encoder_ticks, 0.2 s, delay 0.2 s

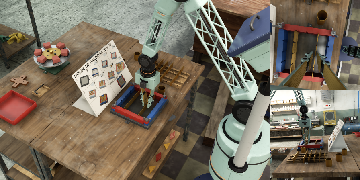R joints -1 34 132 -1 14 92, 591 6 64, 0 -1 -100, -100 -1 0, 20. Torso joints 166. Base. Camera -54 1171 1403, 39 -62 -68, -85 -53 0
2038,2435,3547,2033,2210,3090,20,166,0,0,2048

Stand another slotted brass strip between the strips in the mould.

2084,2391,3541,2038,2260,3040,20,166,0,0,2048
